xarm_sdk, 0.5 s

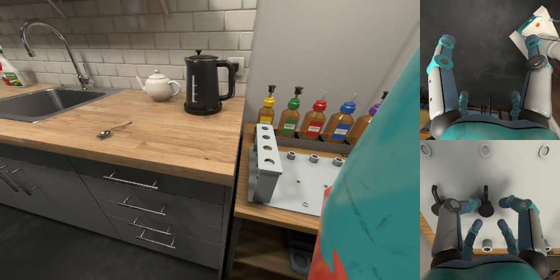R 11 -615 50, 1 0 -100, 96 -26 0, 43, tips 0 -28 123, 28 0 123, 0 28 123, -28 0 123. L 507 315 291, 0 0 -100, 0 -100 0, 126, tips 0 73 123, 73 0 123, 0 -73 123, -73 0 123. Base. Head -47 33. Camera 136 -65 415, 57 -61 -54, -73 -68 0
right.set_servo_cartesian([11.2, -614.9, 50.5, 179.7, -0.2, 74.7])
right.set_gripper_position(289)
right.move_thumb(0.0, -28.1, 122.8)
right.move_index(27.8, 0.0, 122.8)
right.move_middle(0.0, 28.1, 122.8)
right.move_ring(-28.3, 0.0, 123.2)
left.set_servo_cartesian([506.7, 315.2, 290.6, 180.0, 0.1, 0.0])
left.set_gripper_position(850)
left.move_thumb(0.0, 72.7, 123.1)
left.move_index(72.8, 0.0, 123.1)
left.move_middle(0.0, -72.8, 123.1)
left.move_ring(-72.8, 0.0, 123.1)
base.move(0.0, 0.0, 0.0)
head.move(-47.1, 33.0)

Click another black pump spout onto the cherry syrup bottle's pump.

right.set_servo_cartesian([7.1, -621.7, 21.9, 179.7, 0.3, 73.9])
right.set_gripper_position(225)
right.move_thumb(0.0, -22.7, 121.6)
right.move_index(20.3, 0.0, 120.6)
right.move_middle(0.0, 20.7, 120.6)
right.move_ring(-19.7, 0.0, 120.9)
left.set_servo_cartesian([506.6, 315.3, 290.6, 180.0, 0.1, 0.0])
base.move(0.0, -0.1, 0.0)
